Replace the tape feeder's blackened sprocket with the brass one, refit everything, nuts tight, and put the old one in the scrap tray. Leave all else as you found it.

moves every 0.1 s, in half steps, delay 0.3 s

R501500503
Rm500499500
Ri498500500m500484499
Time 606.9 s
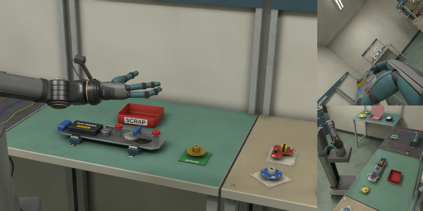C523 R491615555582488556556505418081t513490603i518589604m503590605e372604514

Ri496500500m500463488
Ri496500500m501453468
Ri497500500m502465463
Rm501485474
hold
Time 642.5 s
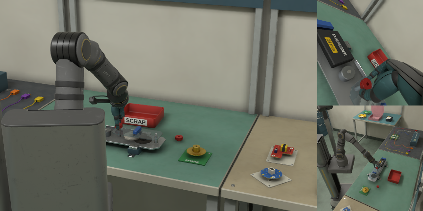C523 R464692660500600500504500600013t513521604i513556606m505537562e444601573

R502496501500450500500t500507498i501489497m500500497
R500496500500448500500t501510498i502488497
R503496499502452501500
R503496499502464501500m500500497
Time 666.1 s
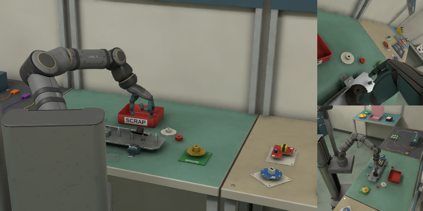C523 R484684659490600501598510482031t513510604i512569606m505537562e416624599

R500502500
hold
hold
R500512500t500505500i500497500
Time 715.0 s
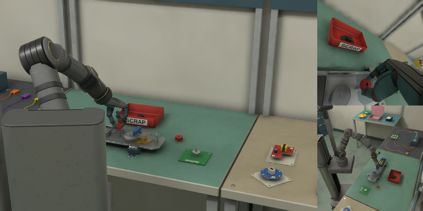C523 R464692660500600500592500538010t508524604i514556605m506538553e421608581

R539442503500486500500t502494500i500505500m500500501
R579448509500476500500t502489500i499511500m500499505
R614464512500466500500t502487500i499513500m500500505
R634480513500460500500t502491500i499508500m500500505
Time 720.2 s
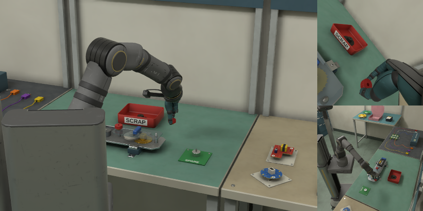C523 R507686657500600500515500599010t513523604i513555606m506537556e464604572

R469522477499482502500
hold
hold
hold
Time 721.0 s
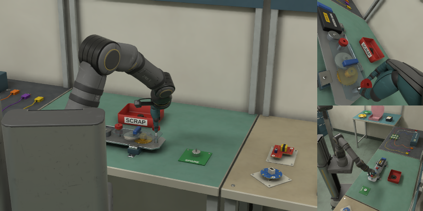C523 R496689648499600500492500600010t513523604i513555606m506537553e462602567

R500510500
R500512500
R500514500
R500514500
R500510500500508500500
R500506500500526500500
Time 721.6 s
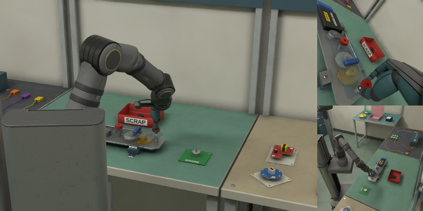C523 R496690648499600500492500600010t513523604i513555606m506537553e463603568

R500504500500542500500
R500502500501556498500
R500502500500560500500
R500502500500564500500
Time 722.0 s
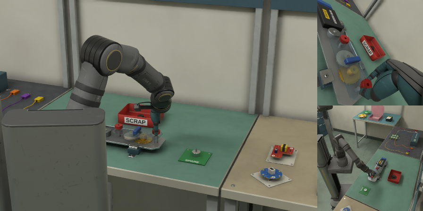C523 R496692647499600500499500600010t512523604i513555606m506537553e461602568

R500500500500564500500
R499500502500564500500
R499500502501556498500
R499500502501538498500
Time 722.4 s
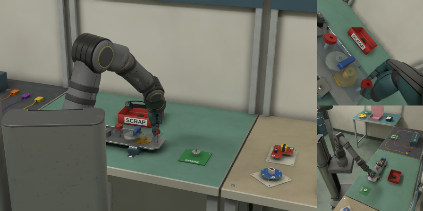C523 R496692647499600500531500595010t512524604i513555606m506537553e455601568

hold
hold
hold
hold
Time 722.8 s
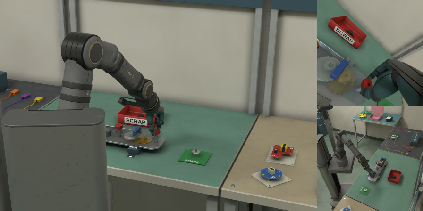C523 R496692648500600501556500583010t511524604i512555606m506537553e450600570

hold
R502496501t501505499i501493498
R503494499499498502500t500501500i500499500
Rt500499500i500501500
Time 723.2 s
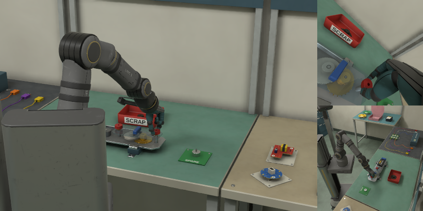C523 R496692648500600501557499582010t511524604i512555606m506537553e449600570

R500496500500500500500t500499500i500501500
R495496497500502500500t500498500i500502500
R489498492t500498500i500502500
R496500470t500494500i500506500m500500503
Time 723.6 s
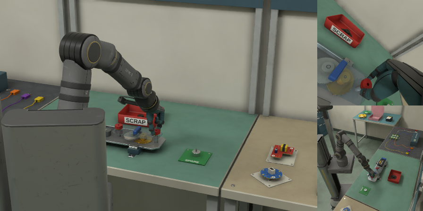C523 R496692647500600500557500582013t511522604i512557606m506537553e449600570

R503500449t501495500i501505499m500500505
R499500443m500499506
R489500449m499500505
R474500472i501491499m499500504
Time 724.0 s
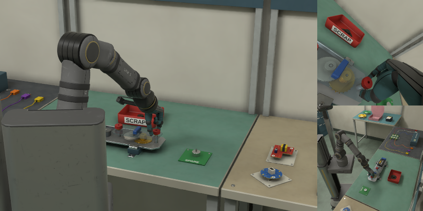C523 R496692644500600500558500582022t511518604i513568606m506537556e448599567

R464500499i501488499
R464500528i502489499
R471500550i502493500
R489502558
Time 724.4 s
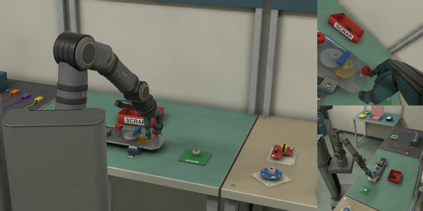C523 R494691638500600500558500581022t512516604i511565604m505536562e447598562

R509504550i501503501
R526502528i500507502
R536502501i499509502
R533500472i499509502
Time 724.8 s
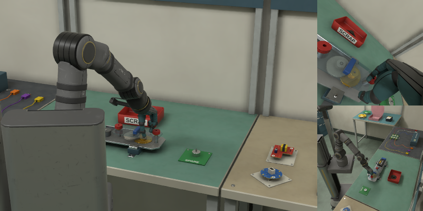C523 R490692645500600500558500582016t512516604i514553603m505536562e447599566

R528502452i498507501
R512502445i498501500
R493502451i498494500
R475502475i499490500
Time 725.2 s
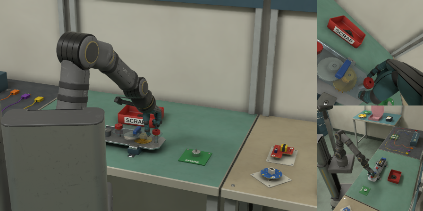C523 R495691644500600501557500582025t512516604i514570606m505536562e449599566

R466500500i501488500
R466500529i502489499
R471500550i502492499
R489502558
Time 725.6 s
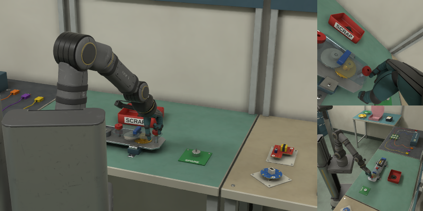C523 R494692638500600500558500581023t512516604i511566606m505536562e447598562

R508502552i500503501
R525502529i500507501
R537502504i499510502
R536502476i499510501
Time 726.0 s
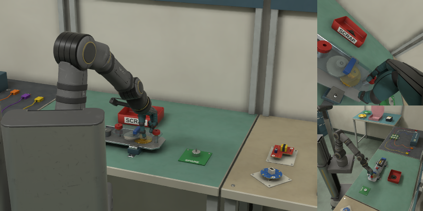C523 R491692645500600500558500582016t512516604i514553604m505536562e448599566

R531502455i498509501
R513502446
R494502449i498496500
R474500472i499492500
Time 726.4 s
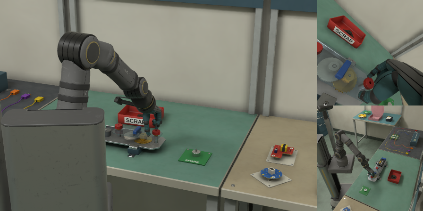C523 R495692644500600500557500582024t512516604i514569606m505536562e449599566

R463500496i501490500
R463500526i502490499
R467500548i502491499
R485502558
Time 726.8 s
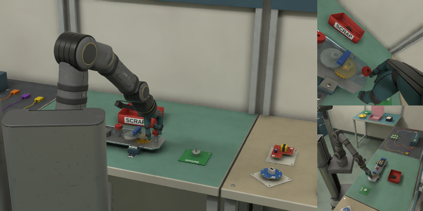C523 R494692638500600500558500581024t512516604i511568606m505536562e447598562

R508502552
R528502533i500506501
R539502508i500509502
R539502478i499510502
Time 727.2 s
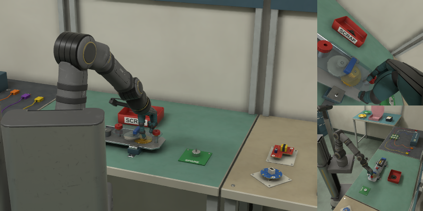C523 R490692645500600500558500582017t512516604i514554604m505536562e448599566

R534502455i498509501
R515502442i498503500
R493500446i498497500
R472500469i499493500
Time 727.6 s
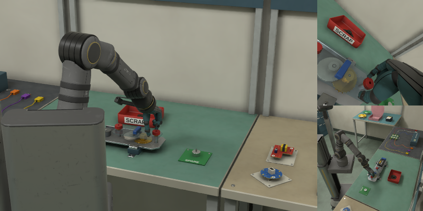C523 R495692644500600500557500582024t512516604i514569606m505536562e450599566

R461500497i501491500
R461500529i501493499
R468500551i502493499
R481500565i502495500
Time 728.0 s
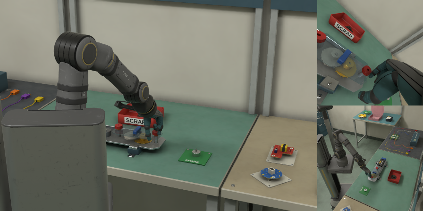C523 R494692638500600500558500581023t512516604i511567606m505536562e447598562

R503502561i501502501
R525502541i500505501
R534502521i499505500
R535500507i499504500
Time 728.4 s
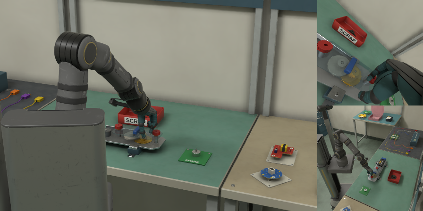C523 R490692645500600500558500581018t512516604i513557605m505536562e449599566

R529500502
R519500499
hold
hold
